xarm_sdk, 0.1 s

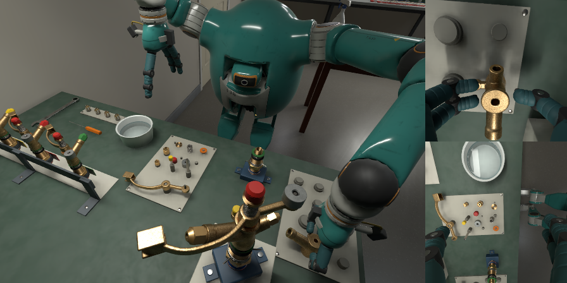R 418 -163 248, -1 0 -100, -100 -1 1, 126, tips 0 -75 146, 12 74 147, -12 74 147. L 616 315 42, 0 0 -100, 100 2 0, 42, tips 0 30 130, 12 -29 130, -12 -29 130. Base. Camera 881 174 537, -67 -27 -69, -39 92 2
right.set_servo_cartesian([418.0, -162.9, 247.7, 179.3, -0.1, -89.5])
right.set_gripper_position(850)
right.move_thumb(0.0, -74.9, 145.6)
right.move_index(11.5, 73.6, 146.7)
right.move_middle(-11.5, 73.6, 146.7)
left.set_servo_cartesian([615.7, 314.7, 42.0, -180.0, 0.1, 91.1])
left.set_gripper_position(280)
left.move_thumb(0.0, 29.8, 129.5)
left.move_index(11.5, -28.9, 130.1)
left.move_middle(-11.5, -28.7, 130.3)
base.move(0.0, 0.0, 0.0)

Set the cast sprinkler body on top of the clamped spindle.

right.set_servo_cartesian([417.6, -163.2, 248.1, 179.3, 0.0, -89.5])
left.set_servo_cartesian([615.8, 314.8, 35.4, -180.1, 0.1, 91.1])
left.set_gripper_position(279)
left.move_thumb(0.0, 30.0, 129.5)
left.move_index(11.5, -28.5, 130.0)
left.move_middle(-11.5, -28.4, 130.2)
